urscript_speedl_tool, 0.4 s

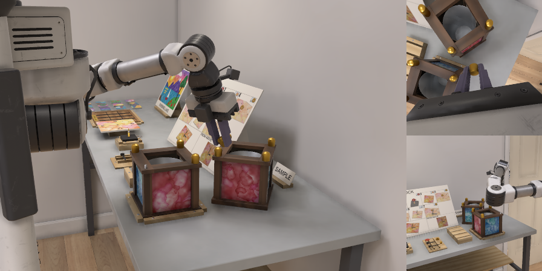R 49 304 969, 27 93 24, 80 -8 -59, 20. Base. Camera 504, 0 29 96, 100 -1 0

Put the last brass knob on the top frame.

speedl(in_tool([-0.100, -0.143, -0.035, -0.07, -0.18, -1.96]), a=5)
rq_move(254)
set_base([0.000, 0.000, 0.000])
